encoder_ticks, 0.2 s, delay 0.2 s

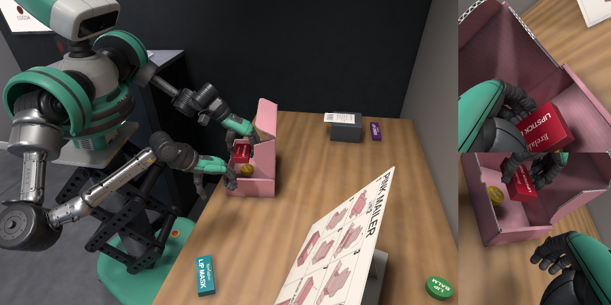R joints 19 56 -15 125 60 -70 -5, 453 -210 116, 8 -5 -100, 74 67 3, 60, tips 15 9 125, 21 84 125, 4 84 125, -12 84 122, -27 87 109. L joints 49 9 -51 102 11 -98 50, 509 -31 117, 0 1 -100, -100 4 0, 45, tips 15 -14 124, 21 -74 126, 4 -75 125, -13 -74 122, -27 -90 109. Torso joints 255. Base. Camera 635 -786 649, -18 80 -57, 98 16 -9
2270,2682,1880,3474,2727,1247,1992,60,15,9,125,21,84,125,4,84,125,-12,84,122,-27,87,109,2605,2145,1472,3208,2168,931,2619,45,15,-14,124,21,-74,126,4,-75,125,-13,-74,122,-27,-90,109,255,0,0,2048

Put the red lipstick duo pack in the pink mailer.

2033,2773,2128,3395,2820,1326,1977,60,15,8,125,21,84,125,4,84,125,-12,84,122,-27,86,109,2643,2121,1436,3135,2176,961,2667,30,16,-32,121,20,-63,124,4,-69,123,-12,-72,121,-27,-90,109,256,0,0,2048
